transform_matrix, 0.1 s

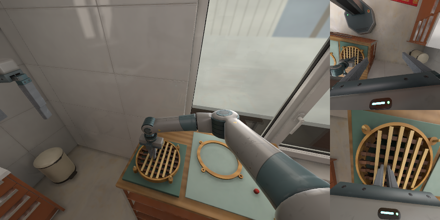R 587 40 61, -1 0 -100, -33 -94 1, 11. L 475 426 499, 0 0 -100, 0 100 0, 128. Base. Camera 143 -3 741, 80 -6 -59, -7 -100 0
right matrix: 0.943 -0.332 -0.009 0.587 -0.332 -0.943 -0.003 0.040 -0.007 0.006 -1.000 0.061; gripper: 0.011
left matrix: -1.000 0.000 -0.002 0.475 0.000 1.000 0.000 0.426 0.002 0.000 -1.000 0.499; gripper: 0.128
base: 0.000 0.000 0.000

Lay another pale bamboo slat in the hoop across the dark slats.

right matrix: 0.943 -0.332 -0.001 0.587 -0.332 -0.943 -0.005 0.040 0.001 0.005 -1.000 0.060; gripper: 0.021
left matrix: -1.000 0.000 -0.001 0.474 0.000 1.000 0.001 0.426 0.001 0.001 -1.000 0.499
